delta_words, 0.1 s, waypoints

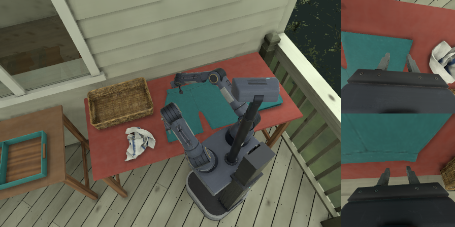R -52 1497 1188, -13 90 42, -95 1 -31, 46. L -82 1501 778, 0 100 0, -95 0 -31, 46. Base. Camera 2403, -6 85 52, 100 7 0

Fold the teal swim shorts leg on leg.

R left 28 down 26 away 8 tipaway 1 cw 1 tipleft 1 L left 9 down 23 near 11 ccw 1 B500500500
